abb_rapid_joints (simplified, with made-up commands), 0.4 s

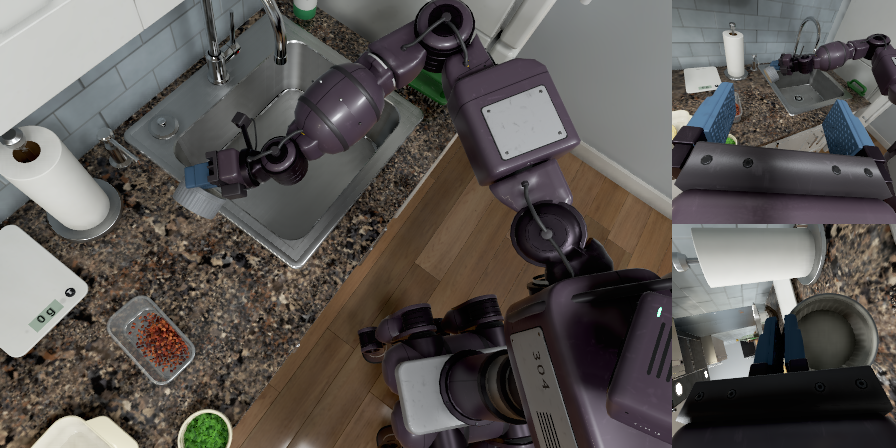R joints 62 95 -67 113 11 -37 -8, 677 -452 1073, 92 -8 -37, -38 -19 -90, 6. L joints 60 43 -2 129 -91 59 6, 508 86 1338, 28 -96 -7, -96 -28 1, 94. Torso joints 218. Camera 574 -70 1802, -18 -34 -92, -98 15 14
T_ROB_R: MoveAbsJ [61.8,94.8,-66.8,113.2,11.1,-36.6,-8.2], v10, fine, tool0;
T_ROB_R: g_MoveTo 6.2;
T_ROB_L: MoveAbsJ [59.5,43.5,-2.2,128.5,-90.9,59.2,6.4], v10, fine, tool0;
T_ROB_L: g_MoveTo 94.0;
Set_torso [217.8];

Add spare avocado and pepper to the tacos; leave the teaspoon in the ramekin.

T_ROB_R: MoveAbsJ [66.9,102.1,-75.1,108.2,32.3,-27.5,-38.4], v300, fine, tool0;
T_ROB_R: g_MoveTo 0.0;
